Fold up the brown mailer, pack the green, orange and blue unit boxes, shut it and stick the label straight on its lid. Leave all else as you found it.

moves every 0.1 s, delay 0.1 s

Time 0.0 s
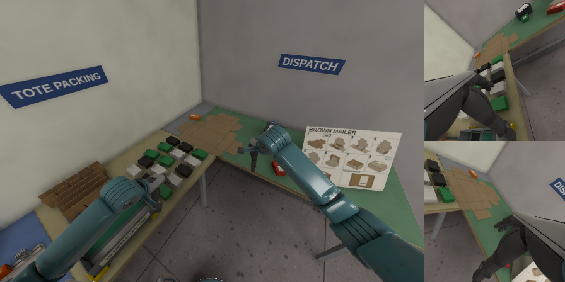C541 R543616353500600500513500599096t515488623i521606624m504606625e583592275 L451633321500600500487500401096t515512623i521394624m504394625e401607245

hold
B503501499
B510502498
B520505496
B530507493
B539509491
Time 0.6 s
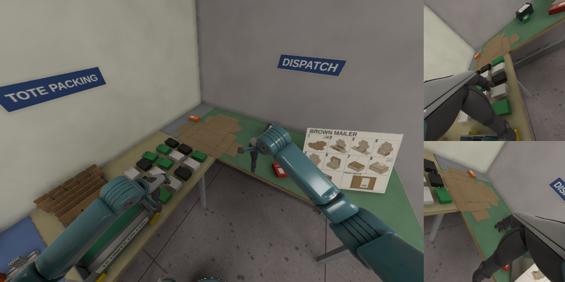C541 R543616353500600500513500599096t515488623i521606624m504606625e584592276 L451633321500600500487500401096t515512623i521394624m504394625e401607245

B546511489
B553513488
B558514487
B561514486
B563514485
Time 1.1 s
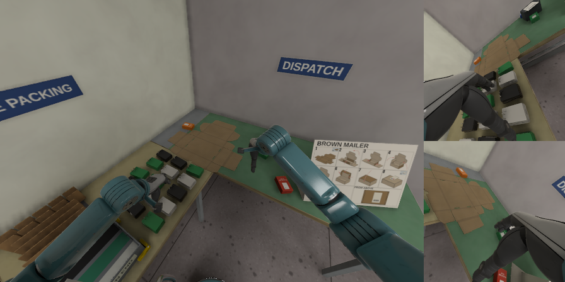C541 R543616353500600500513500599096t515488623i521606624m504606625e584592275 L451633321500600500487500401096t515512623i521394624m504394625e401607245

B564515485
B563515486
B560514486
B556513487
B551512489
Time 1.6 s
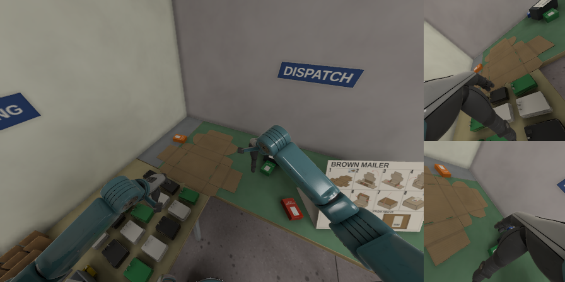C541 R543616353500600500513500599096t515488623i521606624m504606625e584592275 L451633321500600500487500401096t515512623i521394624m504394625e401607245

B544510490
B535508492
B526506494
B517504496
B508502498
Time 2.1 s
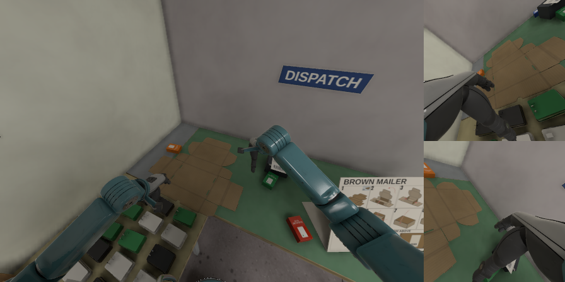C541 R543616353500600500513500599096t515488623i521606624m504606625e583592275 L451633321500600500487500401096t515512623i521394624m504394625e401607245

hold
hold
hold
hold
R490510499499504500500t500501501i500499501m500498500 L489502522501514499500t500499500i500501500m500502500
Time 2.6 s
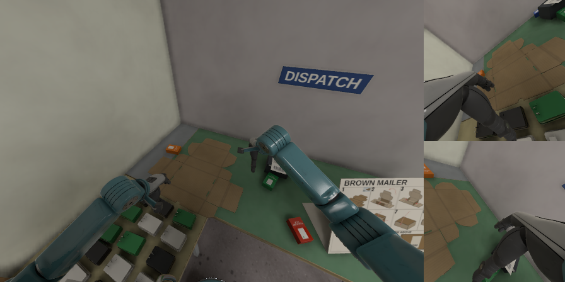C541 R543616353500600500513500599096t515488623i521606624m504606625e583592275 L451633321500600500487500401096t515512623i521394624m504394625e401607245

R480519496498508501500t500505501i500495501m500495500 L478503543503528497500t500493501i500507501m500507500
R475523496497510501500t500504501i500495501 L471502554504533496500t500489501i500512501m500512500
R476523496497510501500t500504501i500496501m500495500 L471501555505534496500t500485501i500514501m500512500
R478522496497510501500t500508502i500496501m500499500 L472500554505533496500t500487500i500512500m500512500e493476540
R479522495497510500500t500502500i500499500m500498500 L471500552505531496500t500488500i500511500m500512500e509486544
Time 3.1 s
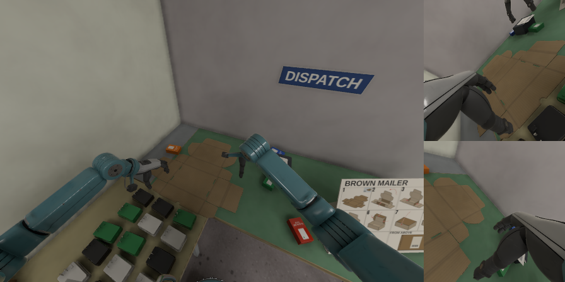C541 R531627351498600495530506595091t515494625i521599626m504600625e571596275 L438635347506600504435507424073t515497624i521410626m504408625e389592263

R481519496498508500500t500504501i500498500 L476500545505526496500t500495500i500502500m500502500
R484515497499506500500t500507501i500496501m500497500 L481500537504522497500t501482499i500511500m500507500
R486513498499506501500t500498500i500501500m500499500 L483501532504520498500t500498500i500503500m500504500
R490510498499505501500t500496499 L488501524503516499500t500489499i500508499m500506499
R495505499i500503499m500501500 L494501511t499506500i500498500m500501500
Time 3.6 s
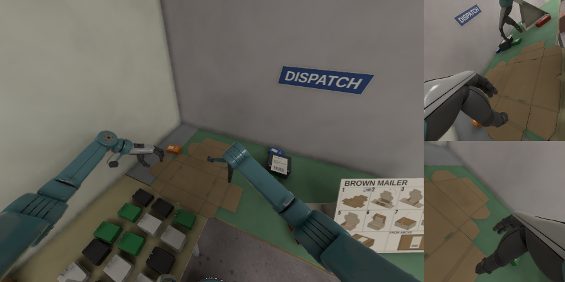C541 R523635349496600492542509591087t515496625i521598626m504599625e562597275 L428635366515599506411516457050t516484624i521420625m504418625e400586285

hold
hold
hold
L500501501
R500501500
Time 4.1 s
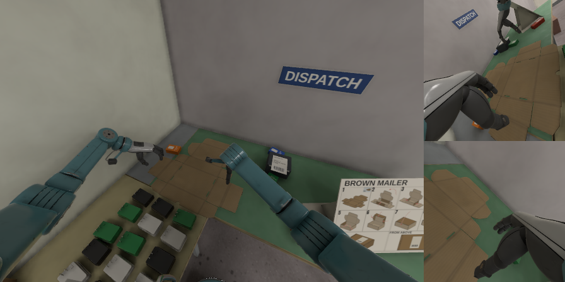C541 R523635349496600492542509590090t515494624i521599625m504599625e562597275 L428635367514599506411516458056t515489624i521418626m504418625e401585286

R500506500e494509497 L500506500e502508500
R500514500499500500500e488522494 L500514500e504519500
R500522500e485531492 L500523500e504528500
R500526501e485533491 L500526500e504529501
R500525501e486531492 L500526500e504528501
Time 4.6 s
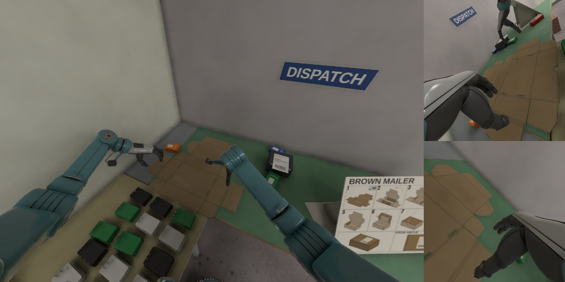C541 R522637347496600491542510590090t515494624i521599625m504599625e556601270 L428637365514599506411516458056t515489624i521418626m504418625e403588284

R500521500e487529493 L500521500e502526500
R500518500e487528494 L500517500e500525500
R500512500e486525495 L500511500e498523499
R500503500e487515495 Le499513499
hold
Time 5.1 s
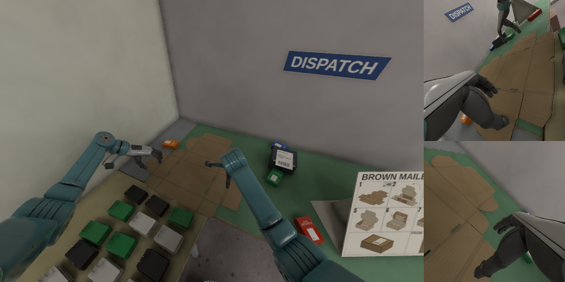C541 R522635344496600491542510590090t515494624i521599625m504599625e548604263 L427635361514599506411515458056t515489624i521418626m504418625e402591281

hold
hold
hold
R500517497501500500500e509504497 L499516496500501500500
R501531494501501500500e518506495 L498530493501502500500
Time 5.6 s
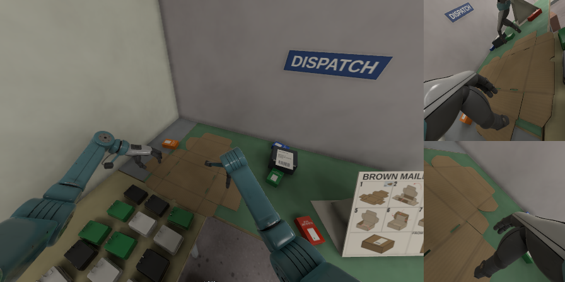C541 R522638344496600492542509591090t515494624i521599625m504599625e549605263 L427637361514599506411516458056t515489624i521418626m504418625e403591281

R502532495e518504498 L499531494
R500523497e513501500 L502523499500500500500
R498513494e509501499 L507513502
R497504491e508502498 L512504503
R503503491e513502499 L514501499
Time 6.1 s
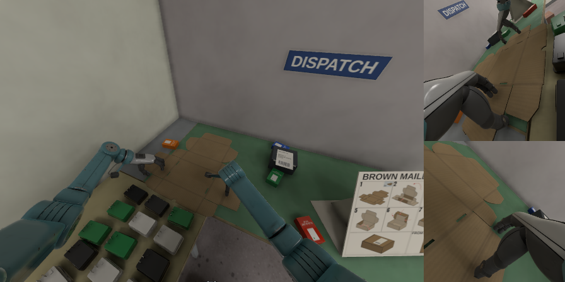C541 R522648341497600493543508590091t515494624i521599625m504602625e556606262 L429647360514599507410516459056t515489624i521418626m504418625e406593281

R511502493m500497501e519501499 L515501495
R520502492499499500500e523503495 L519501490500499500500t501499500
R526502490m499497501 L525501487
R529502488 L528501486500499499500
R529503489498499500500 L528500486500499499500t502498501
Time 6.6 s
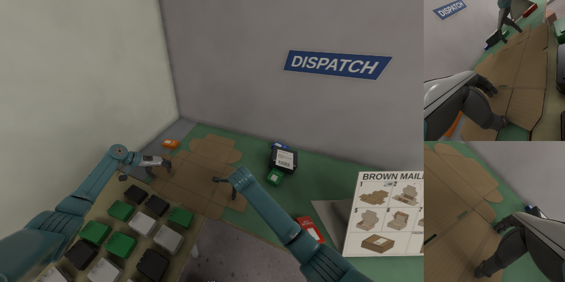C541 R532647336497600494541507591090t515494624i521600625m505599625e567608259 L440647355514599507411516458057t514490624i521418626m504418625e406599275

R529503489 L527501486500499500500
R529503489m499500500 L526501486500499500500
R524503491499499500500 L522501489500499499500t502498500
R518501494m498501500 L516500492t502498500
R511493498 L506492495
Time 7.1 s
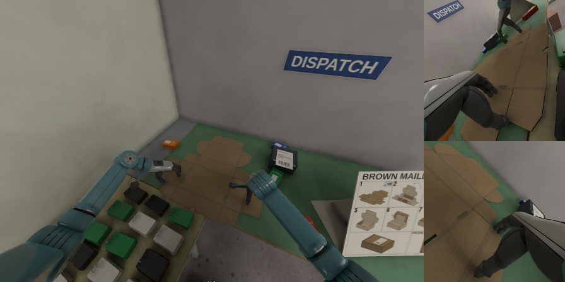C541 R544647332497600494539507592090t515494624i521600625m504598625e577610253 L452647349514599507411516457056t515489625i521418626m504418625e408603269

R505483501 L499482497
R501476501m500501500 L498477500t500500499
R499478498m501501500 L502478501t499501500
R499486498 L503485502t499501500
R499494499m501500500
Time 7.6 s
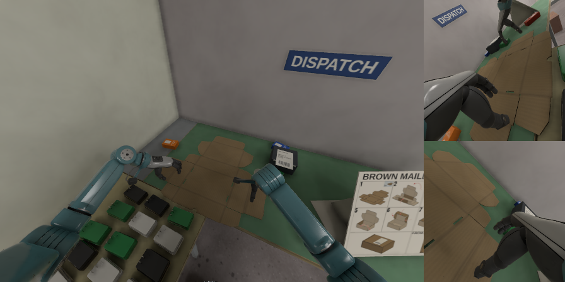C541 R545638331497600493539508592090t515494624i521600625m504600625e578608255 L453637349514599507411516456056t515488625i521418626m504418625e405601269

hold
L500500500
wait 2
R481501489506491495500t500503500i500497500m500497500 L518500506499503502500
R463501477512481490500t500505500i500495500m500495500 L537501511498507505500
R455502472515477488500t500504501i500498501m500499500 L545500513498509506500
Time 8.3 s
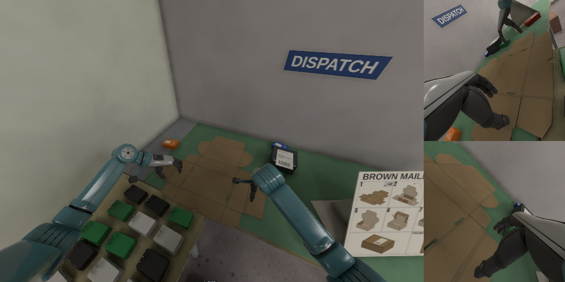C541 R540638328503600498531501595087t515496625i521598625m504598625e578610251 L458637350513599506410514459056t515489625i521418626m504418625e410601275

R455502473515477488500t500517501i500490501m500494500 L544500513498509506500
R455502473515478488500t500503500i500498500m500499500 L544500513498509505500
R456502473515478488500t500513500i500491500m500495500 L543501512498509505500
R457502472515477488500t500492499i500504499m500501500 L539506511499508505500
R457502473515477488500t500493499 L531511509499507504500
